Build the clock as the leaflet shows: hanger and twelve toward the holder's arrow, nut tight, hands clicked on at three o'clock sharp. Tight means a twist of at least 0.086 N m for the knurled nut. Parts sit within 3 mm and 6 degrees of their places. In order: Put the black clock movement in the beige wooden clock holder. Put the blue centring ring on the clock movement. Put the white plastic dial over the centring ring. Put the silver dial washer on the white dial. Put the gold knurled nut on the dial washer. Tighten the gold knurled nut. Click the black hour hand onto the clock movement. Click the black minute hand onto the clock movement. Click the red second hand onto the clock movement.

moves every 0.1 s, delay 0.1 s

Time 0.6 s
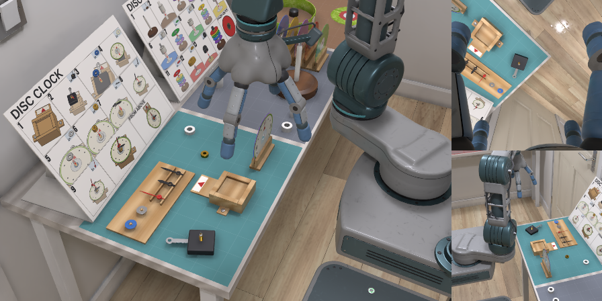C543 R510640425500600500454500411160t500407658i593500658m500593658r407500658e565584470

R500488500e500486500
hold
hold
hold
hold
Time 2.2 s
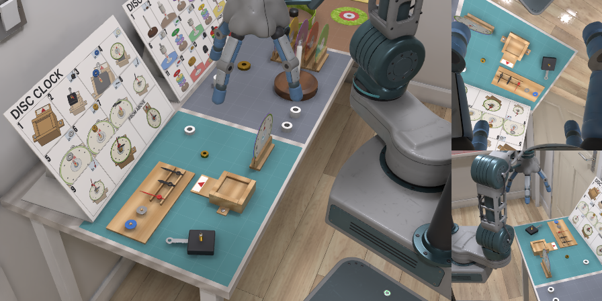C543 R512637452500600500431500428160t500407658i593500658m500593658r407500658e576581480

R500500501 B500500422
B500500421
B500500422
B499500425
B499500430
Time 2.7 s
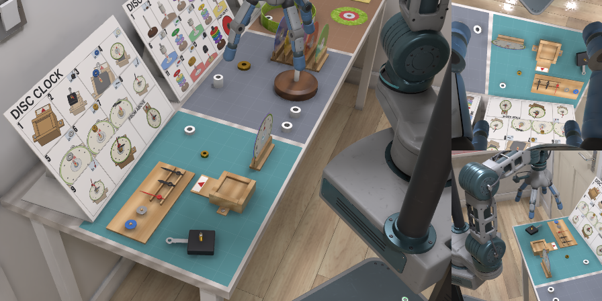C543 R524637482500600500411500454160t500407658i593500658m500593658r407500658e594580487

B500500435
B500500442
B500500450
R500499499 B500500460
B500500470
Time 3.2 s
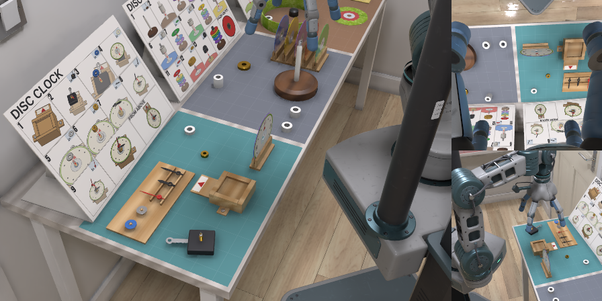C543 R535637497500600500404500472160t500407658i593500658m500593658r407500658e604580489

B500500481
R499500499 B500500491
B497500494
B491500488
B484500476
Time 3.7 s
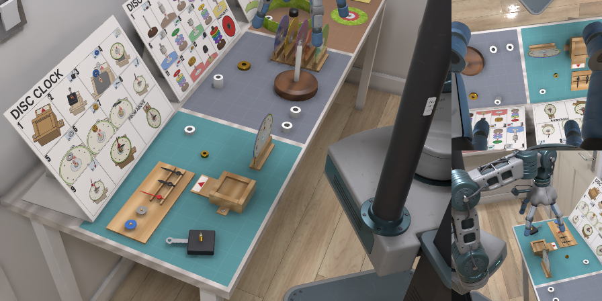C543 R539637500500600500402500478160t500407658i593500658m500593658r407500658e609581487

B477501464
R501499500 B471501453
B465502445
B460502438
B456503432
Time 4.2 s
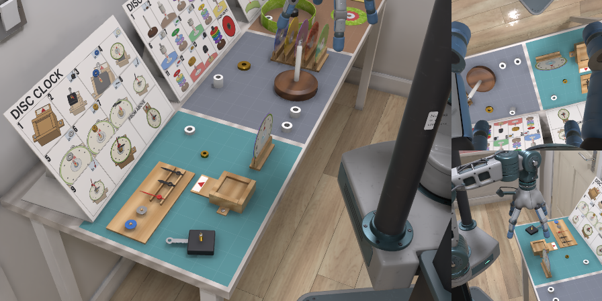C543 R556637494500600500400500496160t500407658i593500658m500593658r407500658e622580469

B453503428
B451503424
B450504423
R500500500 B450504422
R501500500 B451504426
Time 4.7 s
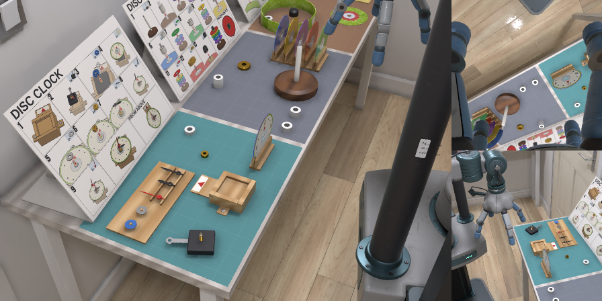C543 R578637480500600500403500526160t500407658i593500658m500593658r407500658e634580436

B453503431
B457503435
B461502440
B466502448
R499500500 B472502458
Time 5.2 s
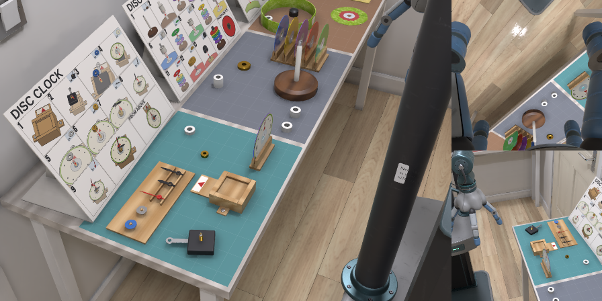C543 R593637463500600500412500548160t500407658i593500658m500593658r407500658e637580407

B479501467
B486501479
R499500501 B493501490
hold
hold
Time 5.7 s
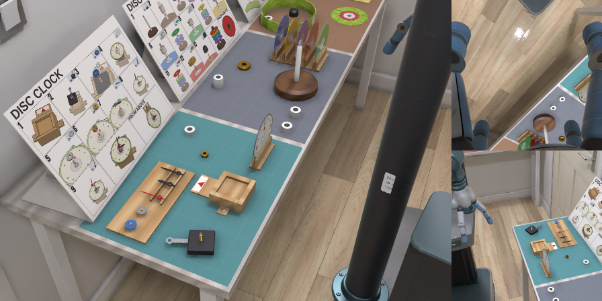C543 R596637457500600500416500554160t500407658i593500658m500593658r407500658e636580398

hold
R500500500
hold
hold
hold
R499501500t500501500i499500500m500499500r501500500 B500500500
